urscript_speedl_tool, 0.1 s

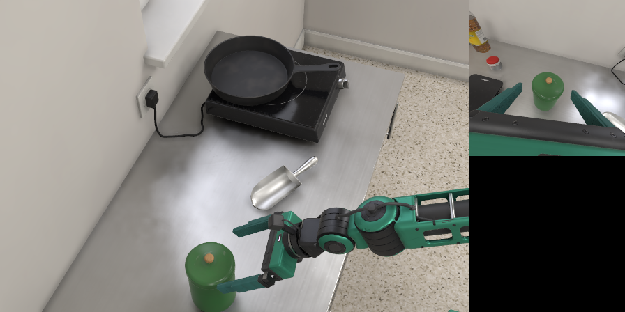R -47 1194 693, -74 65 18, 23 0 97, 128. Camera 1377, -3 77 63, 100 4 0

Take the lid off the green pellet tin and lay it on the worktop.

speedl(in_tool([-0.001, -0.002, 0.118, 0.00, 0.00, 0.00]), a=5)
rq_move(0)
